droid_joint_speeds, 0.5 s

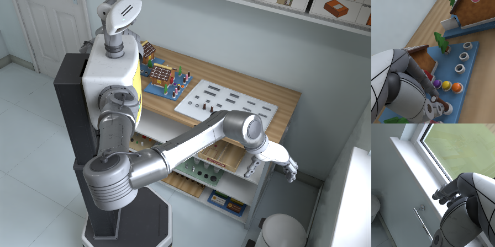R joints 78 107 -66 127 86 -61 46, 542 -443 496, 0 0 -100, 100 0 0, 104, tips 9 -10 133, 25 112 135, 7 113 135, -11 113 131. L joints -42 40 64 64 92 -71 -70, -43 829 62, 6 0 -100, -97 -26 -6, 2, tips 16 -37 134, 17 -62 136, 7 -49 68, -11 -47 60. Torso joints 843. Base. Camera 251 -1039 1265, 5 72 -69, 100 -3 4

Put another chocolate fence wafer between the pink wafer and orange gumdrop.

[0.00, 0.00, 0.00, 0.00, 0.00, 0.00, 0.00, 0.00, 0.000, 0.000, 0.000, 0.000, 0.000, 0.000, 0.000, 0.000, 0.000, 0.000, 0.000, 0.000, 0.02, 0.00, -0.01, -0.04, 0.00, 0.01, -0.03, 1.00, 0.000, 0.005, 0.002, 0.000, -0.006, 0.001, 0.000, 0.000, 0.000, 0.000, 0.000, 0.000, 0.000, 0.000, 0.000, 0.000]
